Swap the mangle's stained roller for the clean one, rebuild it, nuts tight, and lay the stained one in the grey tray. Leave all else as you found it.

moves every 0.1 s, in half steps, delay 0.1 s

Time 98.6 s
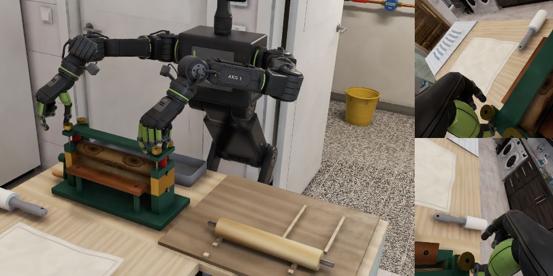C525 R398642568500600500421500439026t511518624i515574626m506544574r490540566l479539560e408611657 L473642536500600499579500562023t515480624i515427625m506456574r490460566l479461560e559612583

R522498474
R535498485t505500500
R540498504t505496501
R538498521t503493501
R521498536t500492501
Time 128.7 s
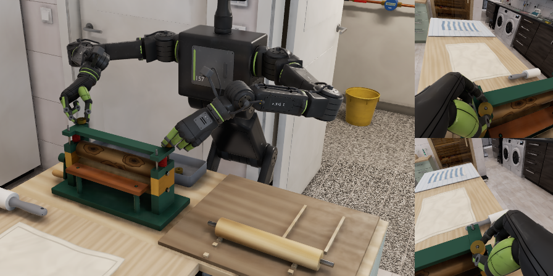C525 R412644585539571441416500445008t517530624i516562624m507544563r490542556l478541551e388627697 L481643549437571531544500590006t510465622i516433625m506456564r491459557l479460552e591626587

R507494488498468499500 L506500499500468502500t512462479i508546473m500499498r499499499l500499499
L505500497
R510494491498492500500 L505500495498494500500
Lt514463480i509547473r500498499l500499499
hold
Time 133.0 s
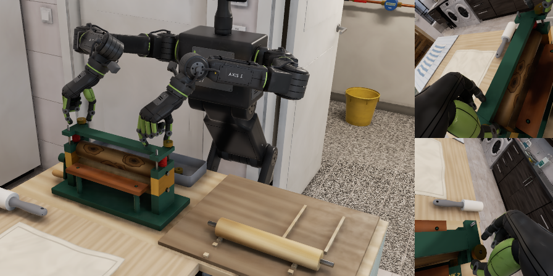C525 R412643583500600499411499455023t515520624i515573626m506543574r490540566l478539559e403606664 L470642547501600500589499545027t519483625i515427625m506456574r490460566l479461559e561610583

R485498508e493496512 L516498463t495494499
R470498514e486498520 L534498473
R462496503500500500500t500502500e491502513 L546498493t494501500
R462496489t500506500e500504500 L546500511t494506501e545500499
R475496473t502509500e510502483 L534500529t497511502e540496502
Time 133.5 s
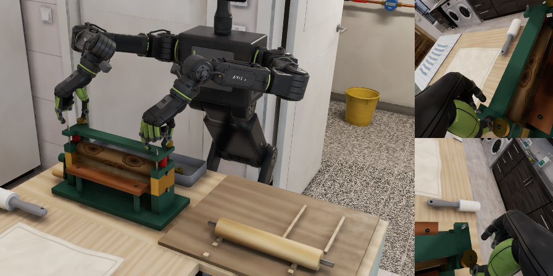C525 R405643583501600499411500455029t511514624i515573626m506543574r490540566l478539559e401605667 L477642543500600500589500545012t511469622i515427625m506456574r490460566l479461559e566611583

R493496465t504509500 L514500540t501514502
R516498465t506507500 L491500537t505511502
R533498475t506502500 L473498525t508506501
R540498496t505499501 L465498507t506501501
R539498515t503497501 L467498490t505497500
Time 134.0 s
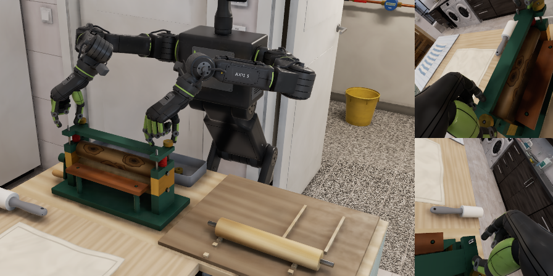C525 R409642576500600499411500455018t517525624i515573626m506543574r490540566l478539559e406605661 L474642549500600500589500545032t515488625i515427625m506456574r490460566l479461559e565610583

R524498531t500496500 L475498475t502493500
R508498539t497495500 L490496467t499490499
R486500534t496495500 L513498468t495489499
R470500522t493497500 L532498471t491489499
R464498503t493501500 L544500487t489496499
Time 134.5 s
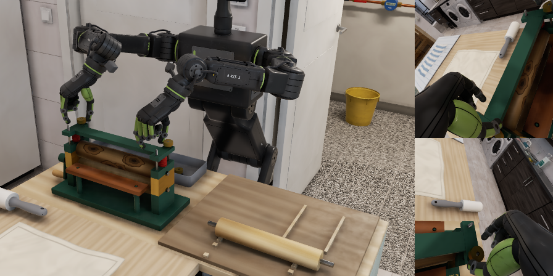C525 R409643584500600499411500455029t518514625i515573626m506543574r490540566l478539559e402606666 L472642543500600500589500545016t523473623i515427625m506456574r490460566l479461559e561610583

R464496486t495506499e500498502 L547502507500500500500t488503500
R477496475t498509499e509496487 L537502524t489511502e540498502
R496494468t502510499e518498475 L523500533t491520504
R517494471t505507500e522498472 L505500536t496528506
R532494482t506503500 L490500533t502533506
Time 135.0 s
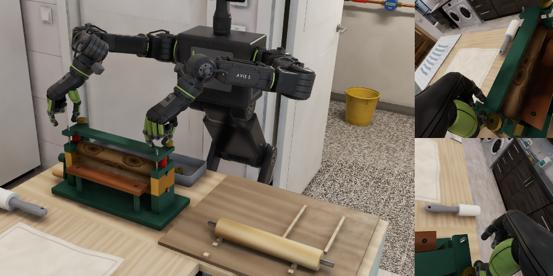C525 R404643577501600499411500455019t510524623i515573626m506543574r490540566l478539559e404605663 L476642546499600499589501546001t504458618i515427625m506456574r490460566l479461559e568610583

R542494502 L477500522t508537507
R540494519t504497501 L471502509t513539506
R525496533t502495501 L480502495t518536505
R508498539t499493501 L494504483t523532503
R488498536t496492501 L514506482t525527501
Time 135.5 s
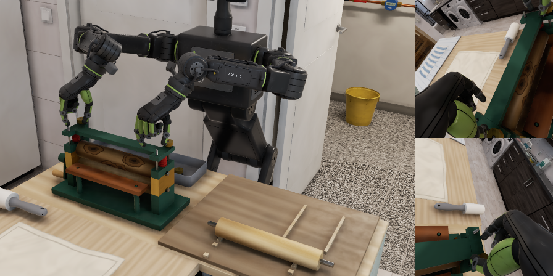C525 R412642581500600499411500455020t522524624i515573626m506543574r490540566l478539559e404605664 L470641543500600499590501545025t504482624i515427625m506456574r490460566l479461559e560609583

R471500526t493494501 L531508490t524523500
R461500508t492499500 L540508504t522520499
R461498491500500500500t493504499 L538504521t520513499
R468498477t496509499 L524498531t511499499
R483500465t500512499 L508500533t491483501
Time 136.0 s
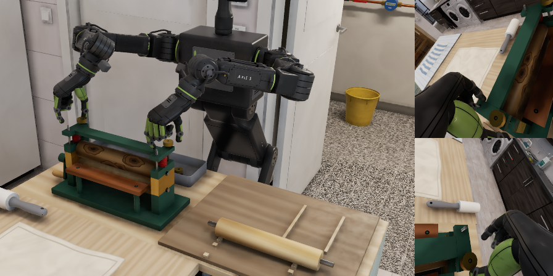C525 R405642582500600499411500455032t508511624i515573626m506543574r490540566l478539559e402606666 L478642546500600500589500545045t530501624i515427625m506456574r490460566l479461559e568611583

R505500464t505513499 L488502528t488480501
R526500473t510511500 L475500517t487482500e484490502
R541498492t511504501 L468498504
R544498512t510498502e504492499 L470496489
R532498529t507492502 L482496476t496496500
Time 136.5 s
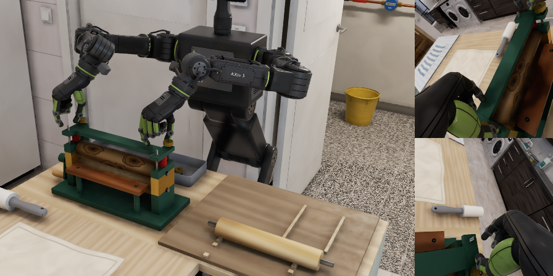C525 R410642577500600499411500455010t517534622i515573626m506543574r490540566l478539559e405605661 L471642548500600501589500546026t519483624i515427625m506456574r490460566l479461559e563609583

R514500538t502487502 L496496468t495495500
R490500535t497486502 L517496469t493496500
R471500526t492488501 L533498477t492499500
R461500510t491494501 L542502494t492504500
R459500492t490502500 L540502513t494508500
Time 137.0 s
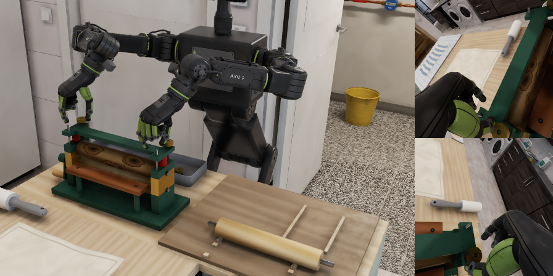C525 R408642583501600499411500455034t520509625i515573626m506543574r490540566l478539559e402605667 L475642542500600500589500546013t513470623i515427625m506456574r490460566l479461559e563610583

R469500477t492509500 L530502528t497511501
R484500467t496516499 L511502536t501512501
R504498468t504519500 L488500534t505509501
R522498474t512521500 L474500521t506504501
R536500487t516515500 L466500504t505500501
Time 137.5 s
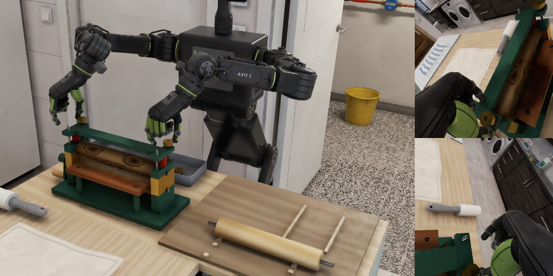C525 R405642579500600500411500454026t497518622i515573626m506543574r490540566l478539559e405606662 L475642550500600500589500545030t512486624i515427625m506456574r490460566l479461559e567611583

R542498502t521512501 L468498487t504497500
R537498515t526507501e496492507 L482498471t502495500e466494502
R526498520t527500502 L501500463t500494500
R509498520t524493503 L521498468t498495500
R495498514t525488503 L535498477t495497500
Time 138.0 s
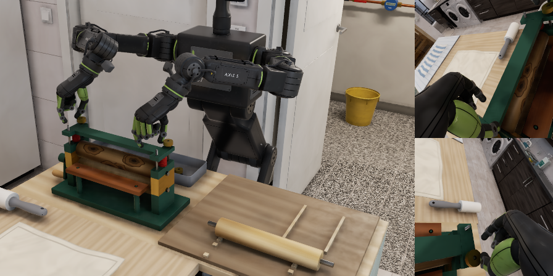C525 R408642584500600499411500455007t511536620i515573626m506543574r490540566l478539559e402605666 L470642544500600500589500545021t520478625i515427625m506456574r490460566l479461559e560610583

R483500498t522485503 L546500493t493501500
R479500483t519484502 L546502511
R486500468t517487501 L535502526t494514501
R500500461t516493500 L519502536t498520503
R522498464t516494500 L497502538t504523503
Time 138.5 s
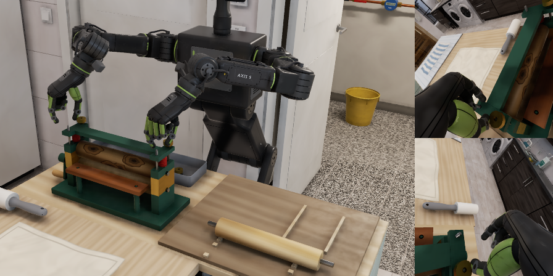C525 R403642579501600499411500454021t525523624i515573626m506543574r490540566l478539559e403605664 L478641545500600499589501546014t505471622i515427625m506456574r490460566l479461559e569610583

R536498479t509492500 L480504534t510519503
R533496500t492500501 L465500517t511509501
R529498518t488503501 L462498495t507503501
R524500531t487504501e493494512 L474498478t504498500
R519500536t490503500 L490498467t501492500e476496502
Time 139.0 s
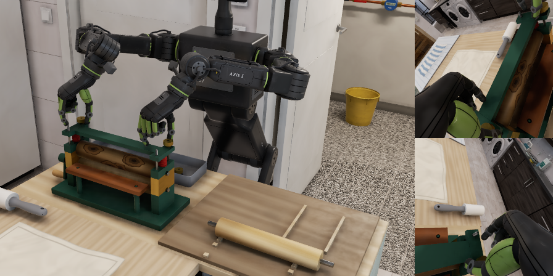C525 R412642580500600499411500455025t521518625i515573626m506543574r490540566l478539559e405605662 L471642547500600500589499546038t521495625i515427625m506456574r490460566l479461559e561610583

R513498526 L513498468t497487500
L532498471t494486500
R504500499 L544500485t488487500
L549500500t483491500
L547502515t478495500
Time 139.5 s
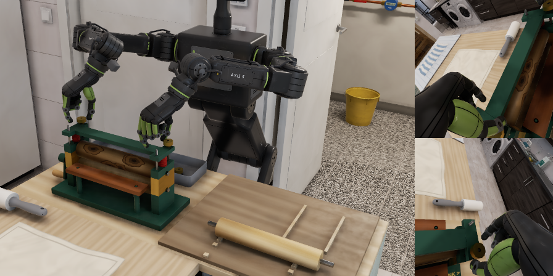C525 R412642583501600499411500455024t516520625i515573626m506543574r490540566l478539559e403604664 L474641545500600501589500546016t533473623i515427625m506456574r490460566l479461559e565610583

L543502524t477503501
L531502517t477507501
L517500502t478506499
Lt490503499
Lt504503500
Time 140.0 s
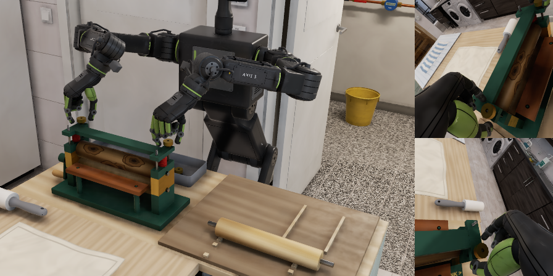C525 R414642582500600499411500455024t516520625i515573626m506543574r490540566l478539559e404604664 L480642548500600500589500546021t505478623i515427625m506456574r490460566l479461559e571611583

Lt509502501
Lt509501501
R501496506 L503496503
R501496506 L501496504
hold
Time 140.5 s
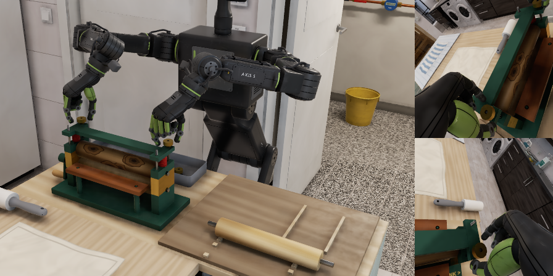C525 R413642583500600499411500455024t516520625i515573626m506543574r490540566l478539559e403604665 L480642549500600500589500546023t514480624i515427625m506456574r490460566l479461559e571610583

hold
hold
R498498500 L481498507
R496498501 L464500511
R496500501 L457500502
L462498489
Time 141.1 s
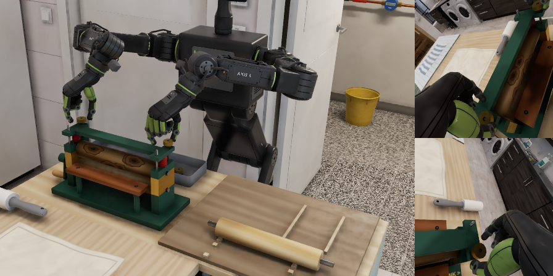C525 R413642583500600499411500455024t516520625i515573626m506543574r490540566l478539559e403604665 L475642550500600500589500545026t515482625i515427625m506456574r490460566l479461559e565610583

L475498475t499495499
R498498500 L491498465t498494499
R485498506 L514498466t496494499e496498501
R469498510 L533498475t494497500
R464496503t499502499 L544498493t493500500
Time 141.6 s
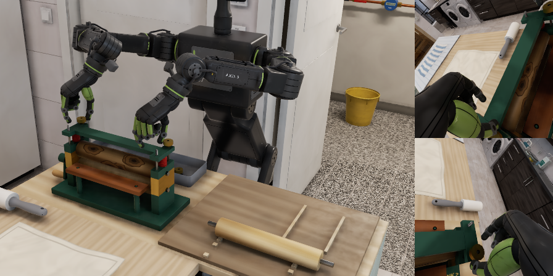C525 R410642584501600499411500455027t516516625i515573626m506543574r490540566l478539559e402605667 L471642543500600500589500546018t519474623i515427625m506456574r490460566l479461559e561610583

R465496490t499506499 L544500512t493506501
R478496477t501509499 L532500527t495513502
R496496468t503508499 L518502539t500518503
R515494469t505507500 L496502540t505520504
R532496480t506503500 L477502532t511517503
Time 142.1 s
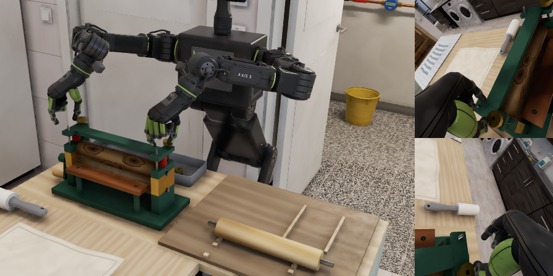C525 R403642579500600499411500455020t511524623i515573626m506543574r490540566l478539559e404605663 L478641547500600500589500546020t503477623i515427625m506456574r490460566l479461559e568610583

R539498499t506498501 L464500513t513507502
R538500513t505494501 L463500493t509500500
R530500528t502489502 L476498477t506496500
R515500537t497485503 L494496468t502493500
R495498538t492484503 L516496471t497491500
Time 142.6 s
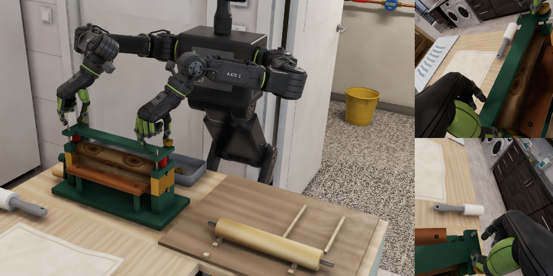C525 R411642580500600498411500455013t525530623i515573626m506543574r490540566l478539559e404605664 L470642546500600501589499545033t523489625i515427625m506456574r490460566l479461559e560610583

R474498529t490487502e483498525 L532496478t494492500
R463500509t489495500 L541498490t487494500e533498500
R466498488t492501499 L546498501t484500500
R483498471t495503499 L541498515t481505500
R501496465t500506499 L531498523t480512501
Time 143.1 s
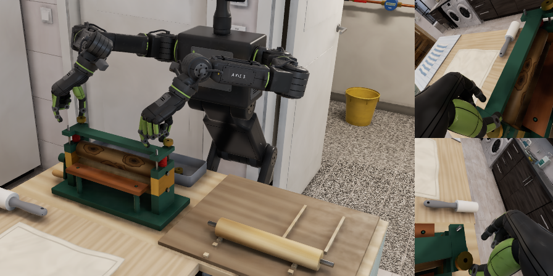C525 R403642583501600499411500455030t512514625i515573626m506543574r490540566l478539559e402605666 L474642546499600500589500546010t529467622i515427625m506456574r490460566l479461559e567610583

R521494470t504506500 L512498522t478516502
R534494479t508505500 L493500514t478517501
R542498494t509500501 L477500500t482512499
R544502512t509493502 L471500484
R537502532t504488502 L480498470t491500499
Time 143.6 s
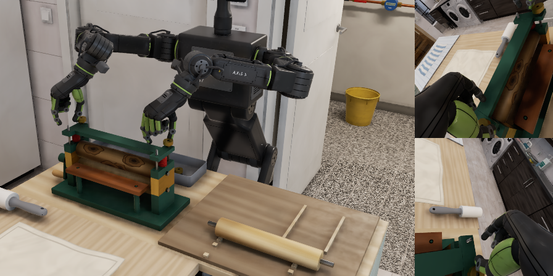C525 R409641577500600499411500454013t518530623i515573626m506543574r490540566l478539559e406605661 L472642550500600501589500546033t511490624i515427625m506456574r490460566l479461559e563610583

R525500543t499489502e483498523 L495498462t492491499
R512498530t497493500e488496517 L513498462t490483499
Rt496499500e497496505 L529500466t487477499
Rt497502500 L539500476t484472498
Rt497503500 L547500490t481471497
